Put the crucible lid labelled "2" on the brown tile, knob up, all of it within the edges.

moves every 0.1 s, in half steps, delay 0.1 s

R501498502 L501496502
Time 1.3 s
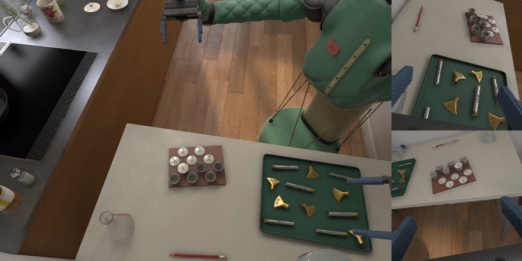C560 R485640416501555416400505503110e513701544 L591655281420557517518496598110e757593289

R500500492502502499500
R501502473504508499500
R502506447509512498500
R501508426511516497500
R501512411514518495500
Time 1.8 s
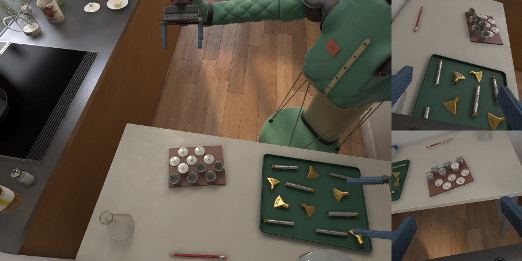C560 R485642408497559419401507509110e510699540 L591655281420557517518496598110e757593289

R501516403516518496460
R502520401513518497460
R499522402513518497460
R502524401513518497460e477486392
R501524403513518497500
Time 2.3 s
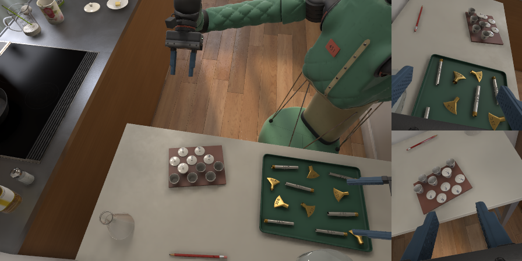C560 R484647382487569429404508526040e502692518 L591655281420557517518496598110e757593289

R502530401513518497500
R499532404513520497500
R501536405513520497500
R500540407514518495500 L501496504
R500542407514518495500
